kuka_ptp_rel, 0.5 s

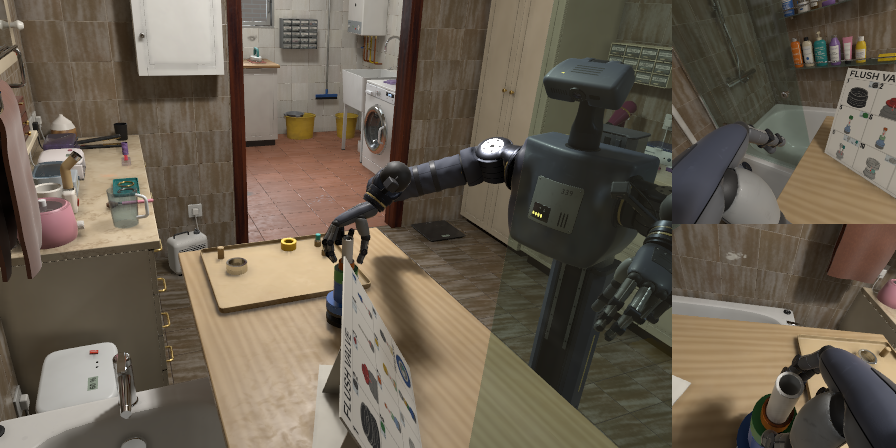R joints 59 44 -47 113 37 -96 92, 595 -211 167, 25 31 -92, 79 -62 1, 45, tips 15 17 125, 24 76 126, 6 78 125, -10 41 63, -21 40 57. L joints 87 81 -64 125 59 -73 83, 530 341 291, 41 -26 -88, -83 -51 -23, 96, tips 15 13 123, 24 -105 124, 6 -106 125, -10 -40 66, -21 -39 59. Torso joints 671. Base. Camera 1275 635 727, -55 -73 -40, -81 59 4

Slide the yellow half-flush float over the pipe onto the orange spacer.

R: PTP_REL {A1 7.45, A2 -1.36, A3 3.89, A4 -1.63, A5 5.66, A6 -6.75, A7 -3.84}
R: GRIP(55.3)
R: SET_thumb({thumb_x -0.1, thumb_y -8.7, thumb_z 0.0})
R: SET_index({index_x 0.0, index_y 7.9, index_z 0.0})
R: SET_middle({middle_x 0.0, middle_y 8.1, middle_z 0.0})
R: SET_ring({ring_x 0.1, ring_y -1.1, ring_z 3.0})
R: SET_little({little_x 0.4, little_y 0.1, little_z 2.4})
L: PTP_REL {A1 0.07, A2 -0.14, A3 0.03, A4 0.07, A5 -0.05, A6 -0.21, A7 0.09}
